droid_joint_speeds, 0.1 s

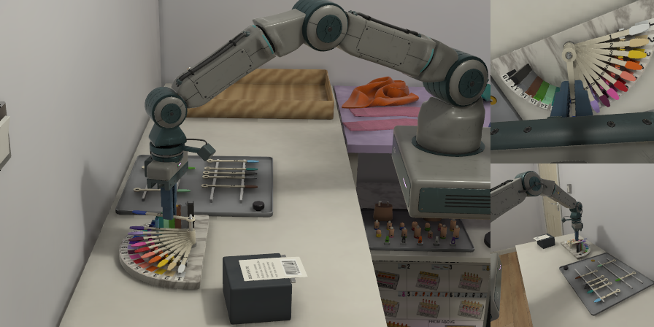R joints -27 61 -3 59 3 60 37, 668 289 89, 0 0 -100, 23 97 0, 7. Torso joints 534. Base. Camera 433 1792 806, 5 -93 -37, -100 -5 0

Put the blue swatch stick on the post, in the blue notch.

[0.00, 0.11, 0.00, 0.02, 0.00, -0.13, 0.00, 1.00, 0.001, 0.000, 0.000, 0.00]
